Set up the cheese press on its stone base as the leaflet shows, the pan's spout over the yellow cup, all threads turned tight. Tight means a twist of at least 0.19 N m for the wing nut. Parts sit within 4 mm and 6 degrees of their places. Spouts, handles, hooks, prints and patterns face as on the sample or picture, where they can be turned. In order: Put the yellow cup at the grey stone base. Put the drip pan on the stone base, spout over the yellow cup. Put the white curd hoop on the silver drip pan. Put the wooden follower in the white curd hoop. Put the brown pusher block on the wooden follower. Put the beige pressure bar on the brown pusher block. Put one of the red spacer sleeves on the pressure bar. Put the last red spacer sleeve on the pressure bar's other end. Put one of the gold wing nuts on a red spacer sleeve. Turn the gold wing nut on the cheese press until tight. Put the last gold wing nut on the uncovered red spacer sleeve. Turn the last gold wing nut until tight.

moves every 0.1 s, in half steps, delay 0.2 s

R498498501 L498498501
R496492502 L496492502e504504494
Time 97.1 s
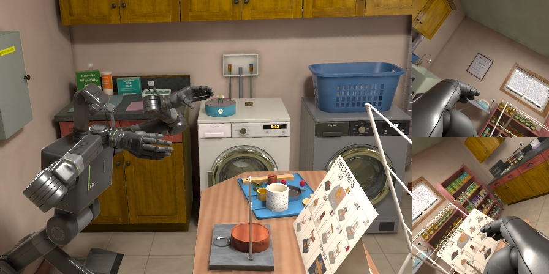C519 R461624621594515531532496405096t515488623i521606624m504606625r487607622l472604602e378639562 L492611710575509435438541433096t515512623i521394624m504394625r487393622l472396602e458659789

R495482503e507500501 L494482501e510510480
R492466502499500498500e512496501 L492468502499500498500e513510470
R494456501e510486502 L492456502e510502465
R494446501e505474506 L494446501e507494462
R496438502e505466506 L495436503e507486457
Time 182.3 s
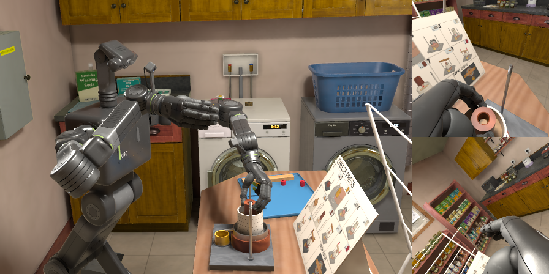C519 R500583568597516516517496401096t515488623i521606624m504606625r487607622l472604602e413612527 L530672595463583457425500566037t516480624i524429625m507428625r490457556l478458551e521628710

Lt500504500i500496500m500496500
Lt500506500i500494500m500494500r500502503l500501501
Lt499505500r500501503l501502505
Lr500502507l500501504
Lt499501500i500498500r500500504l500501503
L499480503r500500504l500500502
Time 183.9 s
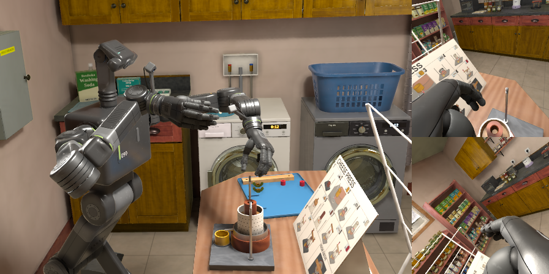C519 R500583568598515516517497401096t515488623i521606624m504606625r487607622l472604602e412611527 L533645607467589468436504577050t515486624i524421625m507421625r490460566l478460559e520614719

L524546608507514490500
L523546606506514489500
L523546606506516489500
L521544607507516490500
L522546609508514490500e463514568
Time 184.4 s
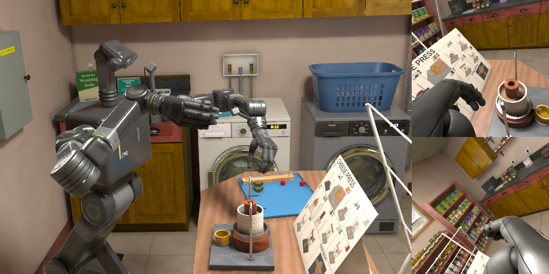C519 R500583568597516516517496401096t515488623i521606624m504606625r487607622l472604602e412612527 L540657634473593476447506584050t515486624i524421625m507421625r490460566l479461560e514622740

L524546608508514488500e462510561
L524544608506514489500e461510558
L524546608507514490500e461512553
L521544607507514490500e461508549
L521546607506514489500
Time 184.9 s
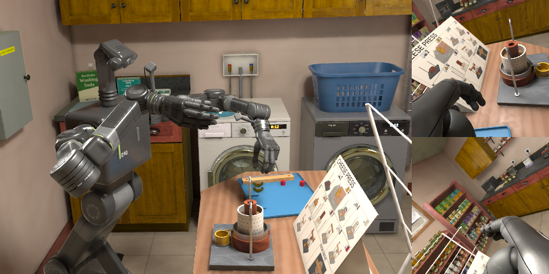C519 R500583569597516516517496401096t515488623i521606624m504606625r487607622l472604602e412612527 L547669662479597484458506590050t515486624i524421625m507421625r490460566l479461560e504625756

L523546606506514489500
L522544604506514489500
L522544604508514488500
L522544604508514488500
L522544604507514490500
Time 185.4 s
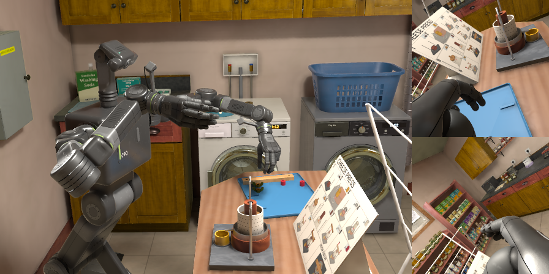C519 R500582569597516516517496401096t515488623i521606624m504606625r487607622l472604602e413612527 L553681689487599491469505595050t515486624i524421625m507421625r490460566l479461560e495627766

L521544607507514490500
L524544608506514489500
L522544604508514488500
L521544598507514490500
L515544581507512490500
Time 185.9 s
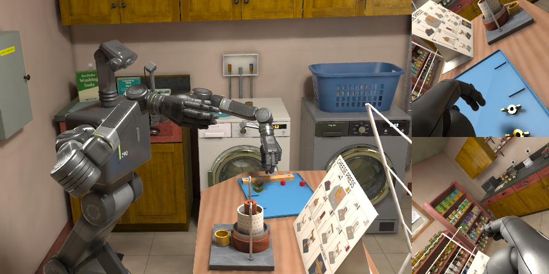C519 R500582569597516516517496401096t515488623i521606624m504606625r487607622l472604602e413612527 L559692716496600497481502598050t515486624i524421625m507421625r490460566l479461560e490628769

L509546553504508494500e510506493
L505532524503504497500
L503514507
hold
hold
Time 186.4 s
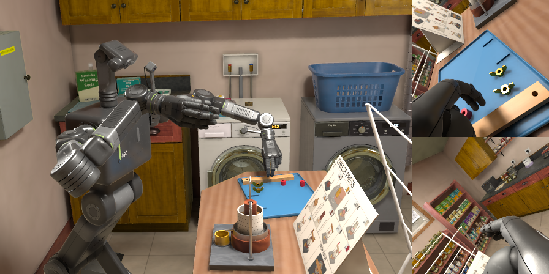C519 R500583569597516516517496401096t515488623i521606624m504606625r487607622l472604602e412612527 L562702729500600500487500599050t515486624i524421625m507421625r490460566l479461560e491630768

hold
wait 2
L498496496
L497496495
hold
hold
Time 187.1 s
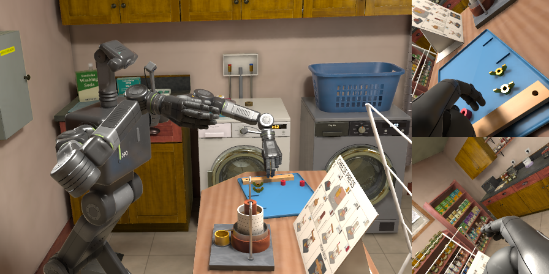C519 R500582569597516516517496401096t515488623i521606624m504606625r487607622l472604602e413612527 L562702729500600500487500599050t515486624i524421625m507421625r490460566l479461560e492629768

hold
L498508501t500496500i500504500m499504500
L496516502t500495500i500505500m499505500
L496522502t500495500m500505500
L498520501t500495500i500505500m500505500
L497518499t500496500i500504500m500505500
